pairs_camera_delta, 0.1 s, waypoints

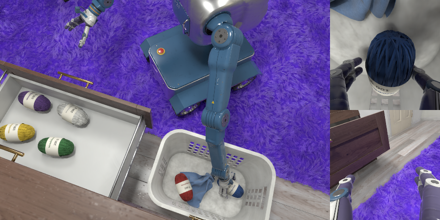R -446 -366 1244, -68 69 25, -55 -71 44, 126, tips 0 -75 146, 12 74 147, -12 74 147. L 360 431 1408, 37 58 73, 55 -77 34, 98, tips 0 58 145, 12 -57 146, -12 -57 146. Camera 1512, 0 -36 -93

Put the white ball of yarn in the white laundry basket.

R: position x=+0 y=+0 z=+0 rotation rx=+0.0 ry=+0.0 rz=+0.0 | L: position x=-18 y=-14 z=-36 rotation rx=-0.1 ry=+0.3 rz=+0.3 grip=+1 index index_x=+0 index_y=+0 index_z=+0 middle middle_x=+0 middle_y=-1 middle_z=+0
